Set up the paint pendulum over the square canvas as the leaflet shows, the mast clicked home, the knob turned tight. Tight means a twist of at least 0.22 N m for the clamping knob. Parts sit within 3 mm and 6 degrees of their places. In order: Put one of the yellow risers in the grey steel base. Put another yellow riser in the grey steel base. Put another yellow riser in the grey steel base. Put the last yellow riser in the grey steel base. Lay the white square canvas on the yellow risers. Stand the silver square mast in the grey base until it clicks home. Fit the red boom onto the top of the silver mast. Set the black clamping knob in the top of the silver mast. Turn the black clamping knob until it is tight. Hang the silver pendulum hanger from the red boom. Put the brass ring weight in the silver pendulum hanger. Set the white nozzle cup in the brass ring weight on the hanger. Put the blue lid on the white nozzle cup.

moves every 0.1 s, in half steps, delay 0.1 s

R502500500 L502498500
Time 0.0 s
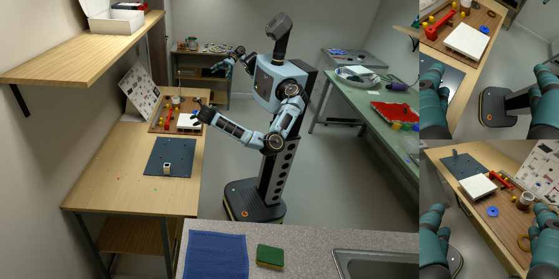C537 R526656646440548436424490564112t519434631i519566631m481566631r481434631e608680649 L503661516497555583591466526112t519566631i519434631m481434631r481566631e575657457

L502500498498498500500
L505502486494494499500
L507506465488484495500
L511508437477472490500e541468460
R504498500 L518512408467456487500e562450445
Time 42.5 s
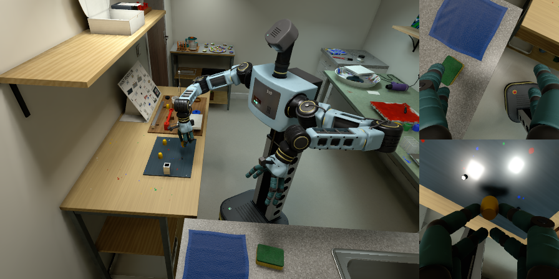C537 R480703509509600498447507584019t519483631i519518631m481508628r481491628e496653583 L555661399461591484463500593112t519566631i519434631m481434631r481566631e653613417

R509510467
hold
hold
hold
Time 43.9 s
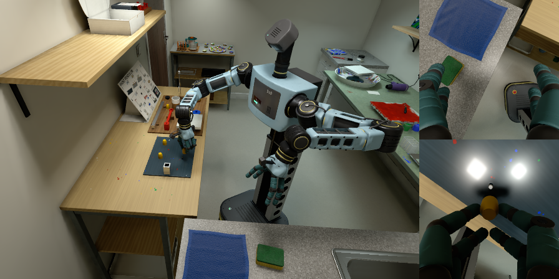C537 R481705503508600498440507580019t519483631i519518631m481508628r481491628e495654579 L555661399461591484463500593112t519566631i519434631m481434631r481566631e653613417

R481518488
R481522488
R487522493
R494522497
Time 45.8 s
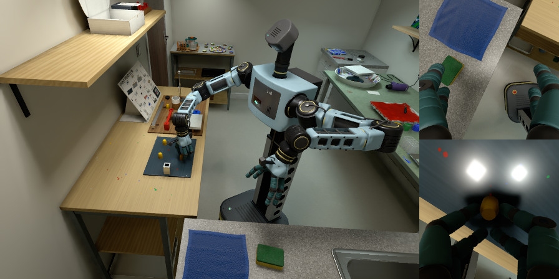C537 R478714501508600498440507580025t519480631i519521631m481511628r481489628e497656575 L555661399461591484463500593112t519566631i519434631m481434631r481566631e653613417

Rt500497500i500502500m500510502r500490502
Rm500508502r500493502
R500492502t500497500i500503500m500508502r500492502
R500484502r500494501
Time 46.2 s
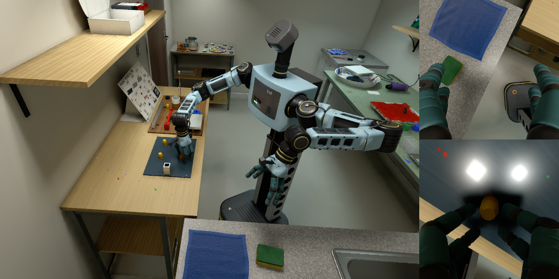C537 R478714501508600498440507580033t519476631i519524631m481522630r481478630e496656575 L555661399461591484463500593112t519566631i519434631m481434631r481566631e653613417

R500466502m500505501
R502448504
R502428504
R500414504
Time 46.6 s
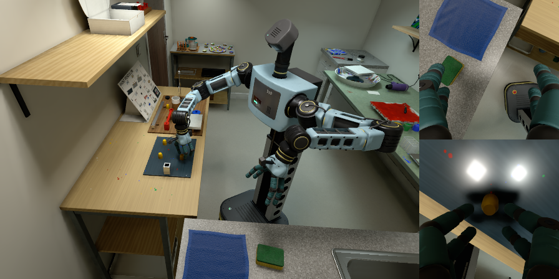C537 R478708501508600497440507580039t519473631i519527631m481527631r481473631e495654576 L555661399461591484463500593112t519566631i519434631m481434631r481566631e653613417

R500416504t500505500i500495500m500495500r500505500
R502432502
R502456502t500502500i500498500m500499500r500501500
Rt500503499i500494499m500494499r500506499
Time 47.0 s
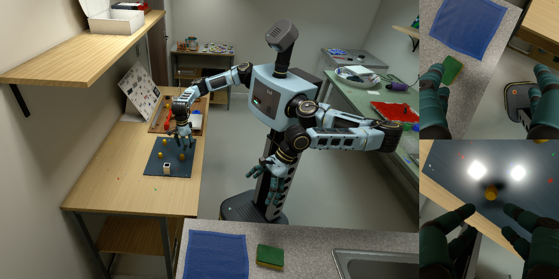C537 R478696501508600497440507580031t519477631i519524631m481524631r481476631e494649576 L555661399461591484463500593112t519566631i519434631m481434631r481566631e653613417

Rt500500501i500500501m500499500r500500501
Rt500504499i500495499m500494498r500505499
Rt500500501i500501500m500501500r500499500
hold
B500499499
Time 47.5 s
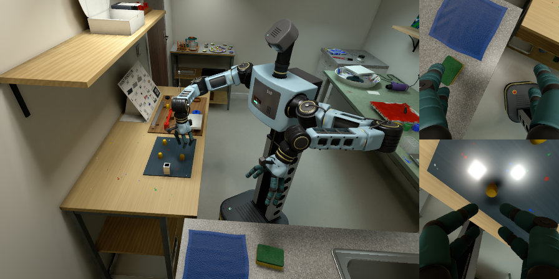C537 R478694501508600498440507580027t519479631i519521631m481521630r481479631e493649576 L555661399461591484463500593112t519566631i519434631m481434631r481566631e653613417

Rt500499500 B496492491
R500498504 B490479475
B483464458
B479454446
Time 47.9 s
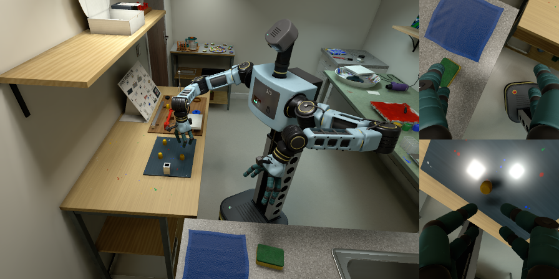C537 R477694511508600498444506582029t519477631i519523631m481522631r481477631e496649592 L549662405460591487467499594112t519566631i519434631m481434631r481566631e645613423

B476449441
B476451443
B480457451
B486469464
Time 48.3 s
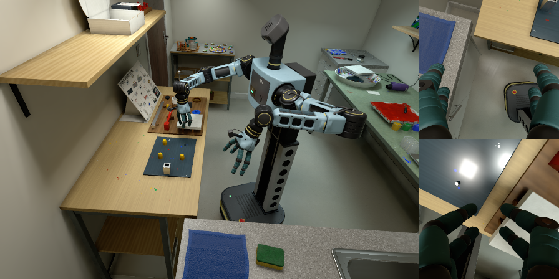C537 R475694558507600495458507590029t519477631i519523631m481522631r481477631e508649630 L529660442459591492483501599112t519566631i519434631m481434631r481566631e627613439

B493484481
hold
hold
hold
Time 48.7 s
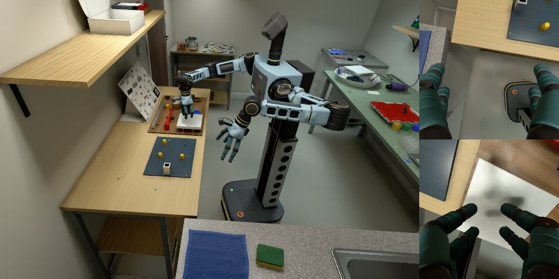C537 R476694569507600495462507592029t519477631i519523631m481522631r481477631e510649637 L525661451458591495488500599112t519566631i519434631m481434631r481566631e623613443

hold
hold
hold
hold
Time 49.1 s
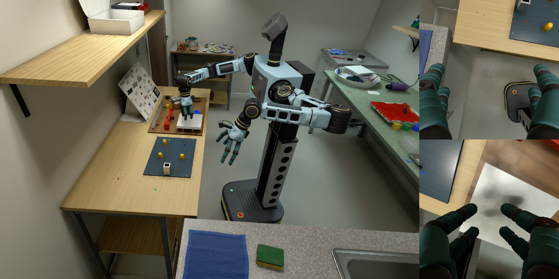C537 R476694569507600496462507592029t519477631i519523631m481522631r481477631e511649637 L525661450458591495488500599112t519566631i519434631m481434631r481566631e624613443

hold
hold
hold
hold
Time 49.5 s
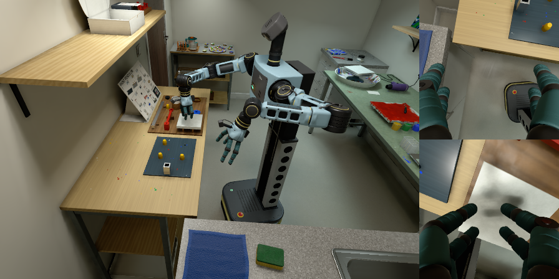C537 R476694569507600496462507592029t519477631i519523631m481522631r481477631e510649637 L525661450458591495488500599112t519566631i519434631m481434631r481566631e624613443

R499488510
R493478517500500502500
R477470538499502506500
R461466561497506512500
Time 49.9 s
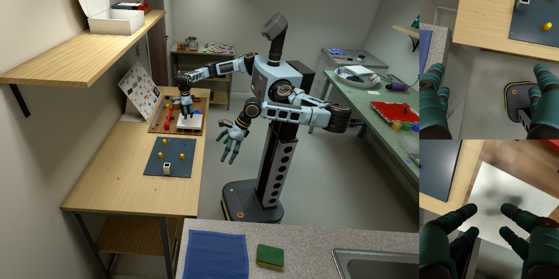C537 R475692570506600496462506592029t519477631i519523631m481522631r481477631e510648638 L525661450458591495488500599112t519566631i519434631m481434631r481566631e624613443

R445472589496510520500
R434480606496512526500
R429490616496512528500
R426496619496512530500
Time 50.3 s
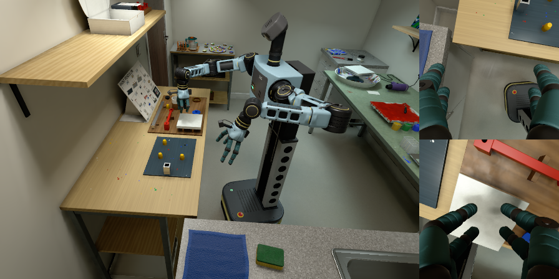C537 R466688583495600493467505594029t519477631i519523631m481522631r481477631e514645650 L525661450458591495488500599112t519566631i519434631m481434631r481566631e624613443

R426498619496514530500
R424498619497514532500
R426500619497514532500
R426500619497514532500
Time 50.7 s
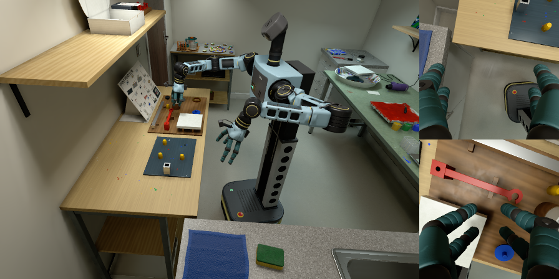C537 R453688602478597492473502596029t519477631i519523631m481522631r481477631e520643661 L525661450458591495488500599112t519566631i519434631m481434631r481566631e624613443

R426504619497514532500
R425510617497514532500
R433524606496512528500
R443538591496508522500
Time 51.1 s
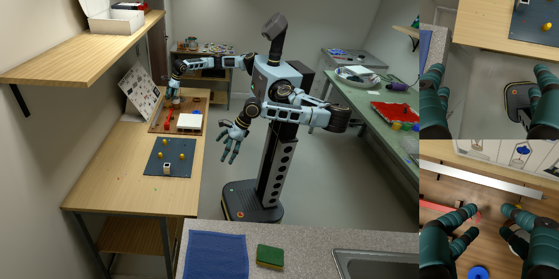C537 R440689620462592492480500598029t519477631i519523631m481522631r481477631e526643667 L525661450458591495488500599112t519566631i519434631m481434631r481566631e624613443

R459542564497506514500
R477540538
R489526517500502504500
hold
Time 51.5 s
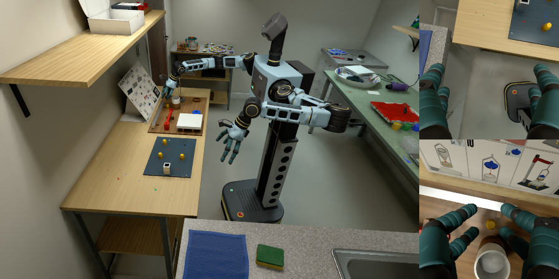C537 R433695630455589492483501599029t519477631i519523631m481522631r481477631e527644668 L525661450458591495488500599112t519566631i519434631m481434631r481566631e624613443

hold
hold
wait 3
R502498498
hold
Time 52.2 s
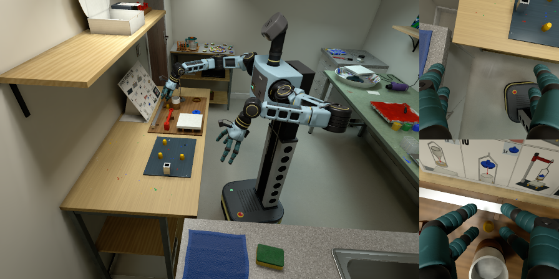C537 R432696631454588492483500599029t519477631i519523631m481522631r481477631e527644668 L525661450458591495488500599112t519566631i519434631m481434631r481566631e624613443

hold
hold
R504512500
R504528500
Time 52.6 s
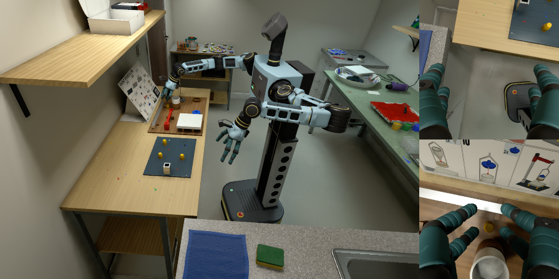C537 R432696631454588492483500599029t519477631i519523631m481522631r481477631e527644668 L525661450458591495488500599112t519566631i519434631m481434631r481566631e624613443

R504552500
R504566500
R504566500
R504554502
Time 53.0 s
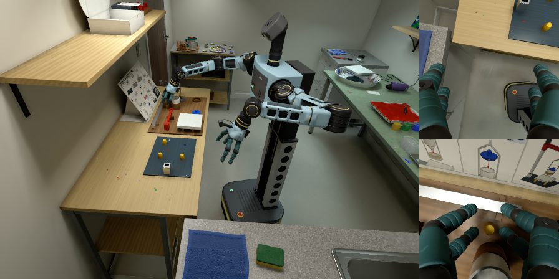C537 R433705630454588492483500599029t519477631i519523631m481522631r481477631e527647667 L525661450458591495488500599112t519566631i519434631m481434631r481566631e624613443

R504534502
hold
hold
Rt500505499i500496500m500496500r500504500
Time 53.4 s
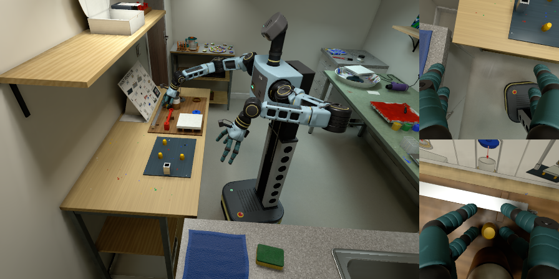C537 R433710630454588492483500599029t519477631i519523631m481522631r481477631e527649666 L525661450458591495488500599112t519566631i519434631m481434631r481566631e624613443

Rt500505499
Rt500505500m500496500
Rt500504500i500496500m500496500r500504500
Ri500496500m500496500r500504500
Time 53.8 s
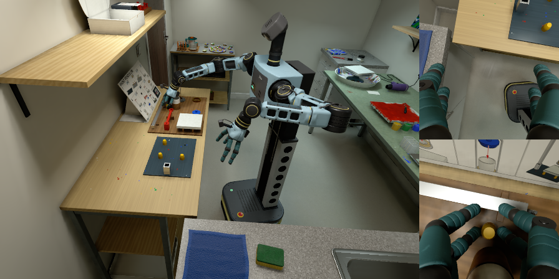C537 R433710630454588492483500599021t519483631i519519631m481519631r481481631e527649666 L525661450458591495488500599112t519566631i519434631m481434631r481566631e624613443

Rt500501500i500499500m500498500r500502500
Rt500502499i500496498m500494498r500505498
hold
Rt500504499i500495499m500493498r500507498
Rm500493498
Ri500497500
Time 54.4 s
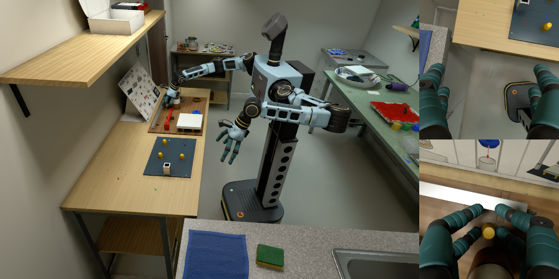C537 R433710630454588492483500599011t519487630i519514629m481517631r481482631e527649666 L525661450458591495488500599112t519566631i519434631m481434631r481566631e624613443

hold
hold
R502488502t500496502i500503502m500498501r500502501
R502474502r500503501
R502452500t500497501r500504500
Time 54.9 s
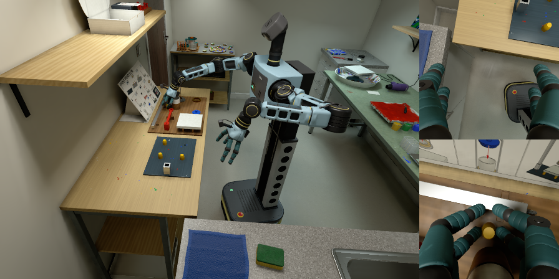C537 R433709630454588492483500599010t519486631i519513630m481518631r481482632e527648667 L525661450458591495488500599112t519566631i519434631m481434631r481566631e624613443

R504434498m500497499
R509422485i500501500m500496499
R517422466500498500500m500495498r500505498
R530442429500494500500
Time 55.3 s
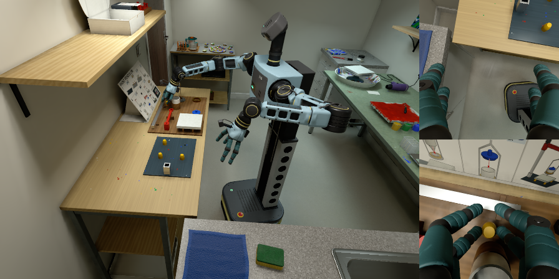C537 R434699629454588492483500599014t519485631i519515631m481518632r481482632e527645668 L525661450458591495488500599112t519566631i519434631m481434631r481566631e624613443

R544466398500488500500m500495498
R554486375500484500500m500494498r500506498
R557496367500480500500
R559498363500480500500
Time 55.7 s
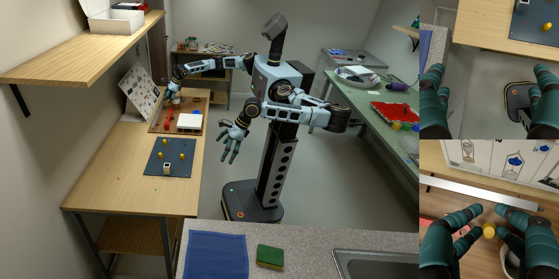C537 R440693613454588489477500597015t519485631i519515631m481518632r481483632e525646666 L525661450458591495488500599112t519566631i519434631m481434631r481566631e624613443

R559500363500478500500m500493498r500507498
R559498363500480500500
R559498365498480500500
R559498365498480500500m500492497r500507497
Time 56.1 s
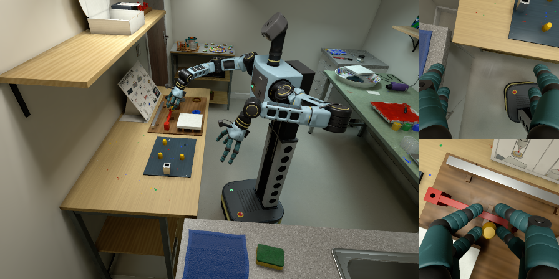C537 R449693591455588485466499594015t519485631i519515631m481517632r481483632e521649659 L525661450458591495488500599112t519566631i519434631m481434631r481566631e624613443

R559498365498478500500r500508497
R561500363500478500500
R559498365500480498500m500492497
R559498365500480500500r500509497
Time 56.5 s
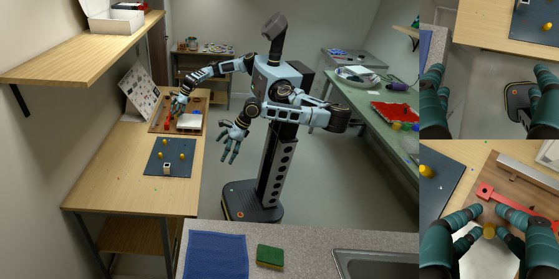C537 R459693569457588479456500590015t519485631i519515631m481517631r481483631e515652647 L525661450458591495488500599112t519566631i519434631m481434631r481566631e624613443

R559498365498480500500m500491497
R559502365498480500500
R559506367498480500500r500510497
R554522377500482500500
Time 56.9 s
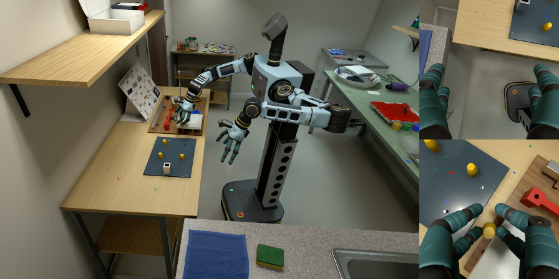C537 R468694547460588475446500584015t519485631i519515631m481517631r481483631e512654631 L525661450458591495488500599112t519566631i519434631m481434631r481566631e624613443

R547536394500486500500m500490497
R536542423
R522538452498494500500r500511496
R512526479
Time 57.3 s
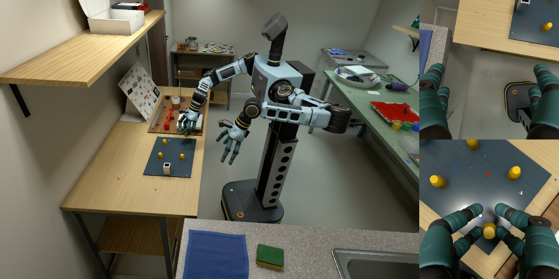C537 R475699530462589473440499580015t519485631i519515631m481517631r481483631e512657619 L525661450458591495488500599112t519566631i519434631m481434631r481566631e624613443

Rm500489496
hold
Rr500511496
Rr500512496
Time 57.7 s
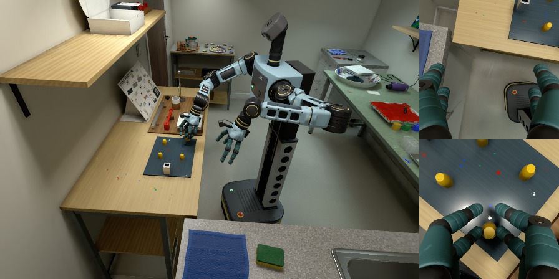C537 R476702528463588472439500580015t519485631i519515631m481517631r481483631e512657619 L525661450458591495488500599112t519566631i519434631m481434631r481566631e624613443

hold
Rm500488496
hold
R502498506
Rr500513496
Rr500513495
Rm500487495
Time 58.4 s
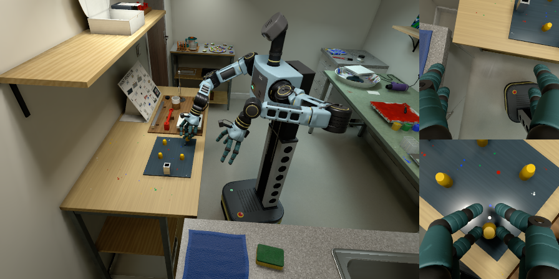C537 R476701528463588471439500579015t519485631i519515631m481517631r481483631e512657619 L525661450458591495488500599112t519566631i519434631m481434631r481566631e624613443

hold
Rr500513495
Rm500486495
R496502500
R490506495r500514495
R483512489
R481516486
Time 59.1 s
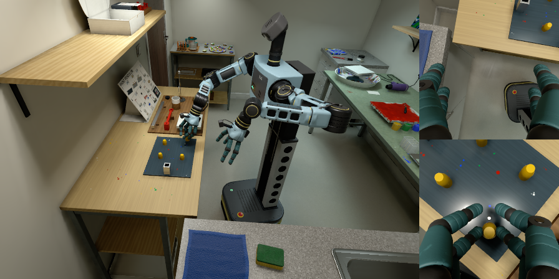C537 R475702528463588472439500580015t519485631i519515631m481517631r481484631e512657618 L525661450458591495488500599112t519566631i519434631m481434631r481566631e624613443

R483520487m500485495
R489520493
R496522498r500514494
R500524502r500515494
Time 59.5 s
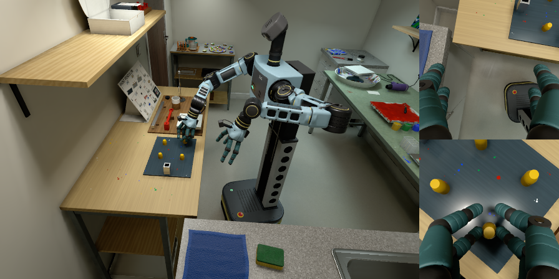C537 R473706525463588472439500580015t519485631i519515631m481516631r481484631e513658615 L525661450458591495488500599112t519566631i519434631m481434631r481566631e624613443

R502522504m500485494
R502520502
R502514502
Rm500484494
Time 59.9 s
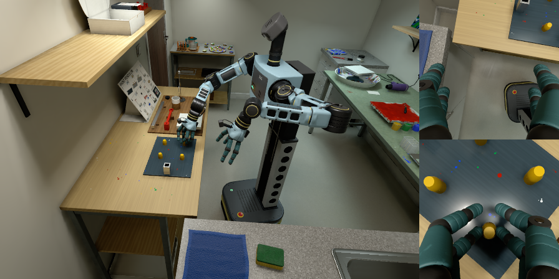C537 R473709525463588471439500579015t519485631i519515631m481517632r481484631e513659615 L525661450458591495488500599112t519566631i519434631m481434631r481566631e624613443

hold
R502502504
Rr500516494
Rm500484493
Rt500494500i500506500m500490494r500510494 L500500504t500495500i500505500m500505500r500495500
Rt500491500i500509500m500493495r500506495 L497502514
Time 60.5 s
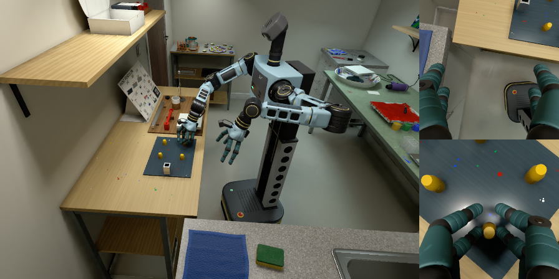C537 R473710525463588471439500579015t519484631i519515631m481516631r481484631e513659615 L525661450458591495488500599112t519566631i519434631m481434631r481566631e624613443

R500500502t500495500i500506500m500492495r500507495 L490508527500502498500t500495500i500505500m500505500r500495500
R500486502t500492500i500509500m500499497r500500497 L476516552500502494500t500496500i500505500m500505500r500495500
R502470504t500495500i500505500m500501498r500499498 L462526577499504492500t500493502i500511503m500511503r500489503
R502444506500502500500t500484500i500516500m500515500r500485500 L450534602499506490500t500498500i500502500m500502500r500498500
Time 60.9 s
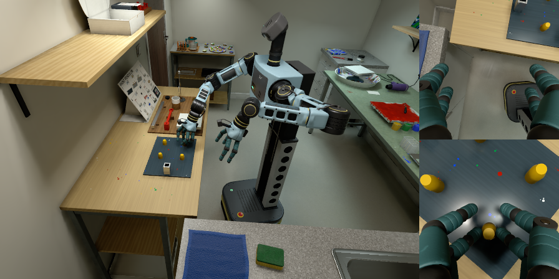C537 R473709525463588471439500579032t519476631i519524631m481517629r481482629e513659615 L522663455460591495489500599103t519559631i519440631m481440631r481559631e617617440

R503428518500504498500t500475500i500526500m500532501r500469501 L443540617499506490500t500490501i500515502m500515502r500485502
R506432554501512494500t500471500i500530500m500539502r500462502 L442542623499506488500t500502499i500497499m500497499r500503499
R512454597503522488500m500530502r500470502 L440542625499506488500t500493501i500511501m500511501r500489501
R515474633505530484500i500513499e506500592 L440542629499506488500t500505499i500493498m500493498r500507498e340594531
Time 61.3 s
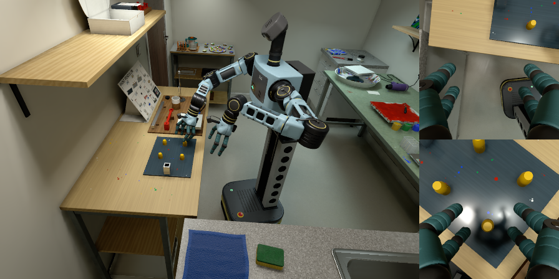C537 R473699529463589473442501582084t519449632i519549632m481547631r481453631e511655621 L513670472466594496492501600090t519554632i519448633m481448633r481552633e594633437

R516486649506534481500m500507500r500493500e514504601 L441542631499506488500
R517492655508534481500 L441542631499506488500m500492498
R517494655508534481500t500499500 L440544629499508488500
R519496655508534481500 L440544627501508488500
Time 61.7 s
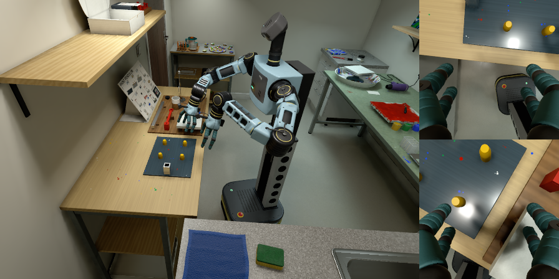C537 R475697553467593482458503591099t519443631i519557631m481558631r481442631e514656638 L503677492473596497495502600098t519557631i519444631m481443631r481556631e569645445

R519494655508536479500 L440544625501508490500
R519494655508536479500 L440544625501506490500r500501500
R519494655508536479500 L440544627499506490500
R519496655508534479500 L440544627499508490500
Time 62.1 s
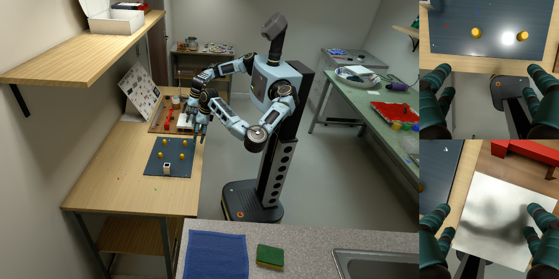C537 R477696577475596491476503597100t519442631i519557631m481558631r481442631e520652655 L493684512480598498499502600099t519558631i519443631m481443631r481558631e551650460

R517496653508534479500 L440544625499508490500
R516494647506534481500 L443542617501508490500
R517494633507532483500 L448538605501506492500
R515496607507524485500 L461528582501504494500
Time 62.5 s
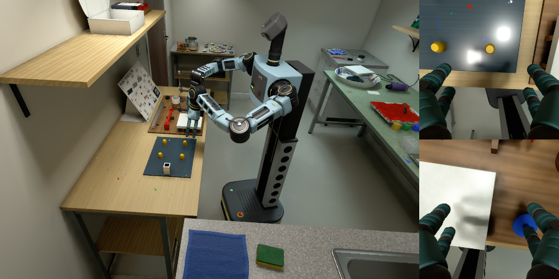C537 R480695602484599498495501600100t519442631i519557631m481558631r481442631e529646669 L483691532487599498503503600099t519558631i519443631m481442631r481558631e539650479

R510498575505518490500 L475520556502502496500
R507498542 L486510529
L495506510
hold
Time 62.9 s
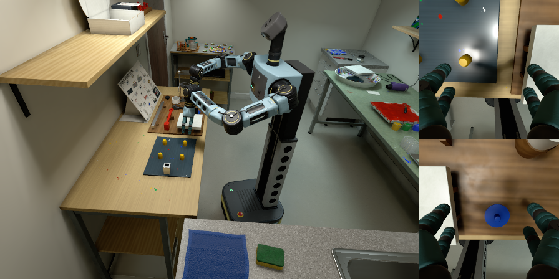C537 R481695614489599501504499600100t519442631i519557631m481558631r481442631e533643674 L478695541490599498504503600099t519558631i519443631m481442631r481558631e536650487

R502498500
hold
hold
hold
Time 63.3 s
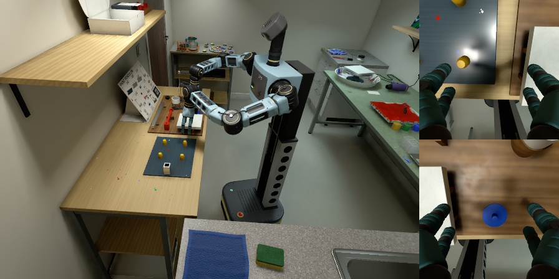C537 R481695614489599502505499600100t519442631i519557631m481558631r481442631e534643674 L478695541490599498504502600099t519558631i519443631m481442631r481558631e536650487

L502498498
R503498494 L504498496
hold
hold
L504498498
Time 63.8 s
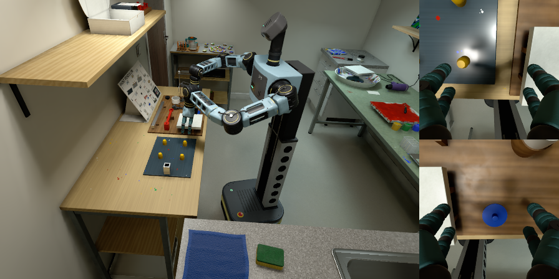C537 R481695614489599502505499600100t519442631i519557631m481558631r481442631e533643674 L478695541490599498505502600099t519558631i519443631m481442631r481558631e536650487

hold
hold
R504510498 L502510498
R504524498 L502524496
R504542498 L501542494
